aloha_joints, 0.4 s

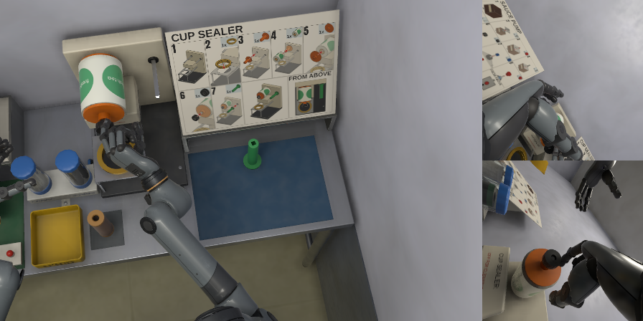R joints -7 17 -14 118 51 8 -94, 619 -217 1066, 96 -29 0, 22 74 63, 34, tips 17 12 124, 27 80 125, 6 44 75, -13 40 66. L joints 12 29 -31 126 2 -24 129, 562 8 1204, 28 -95 16, -96 -27 9, 96, tips 17 13 122, 29 -106 123, 6 -107 125, -18 -107 121. Torso joints 717. Base. Camera 15 -227 2228, 32 -16 -93, -44 -90 1
[0.208, 0.513, -0.540, 2.191, 0.037, -0.426, 2.253, 1.00, 0.017, 0.013, 0.122, 0.029, -0.106, 0.123, 0.006, -0.107, 0.125, -0.018, -0.107, 0.121, -0.122, 0.303, -0.236, 2.053, 0.899, 0.139, -1.646, 0.35, 0.017, 0.012, 0.124, 0.027, 0.080, 0.125, 0.006, 0.044, 0.075, -0.013, 0.040, 0.066, 0.717, 0.000, 0.000, 0.000]

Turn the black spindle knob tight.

[0.206, 0.517, -0.538, 2.191, 0.041, -0.423, 2.254, 1.00, 0.017, 0.013, 0.122, 0.029, -0.106, 0.124, 0.006, -0.107, 0.125, -0.018, -0.107, 0.121, -0.069, 0.116, -0.251, 2.016, 0.826, 0.054, -1.736, 0.34, 0.017, 0.012, 0.124, 0.026, 0.078, 0.125, 0.006, 0.044, 0.074, -0.013, 0.040, 0.066, 0.717, 0.000, 0.000, 0.000]
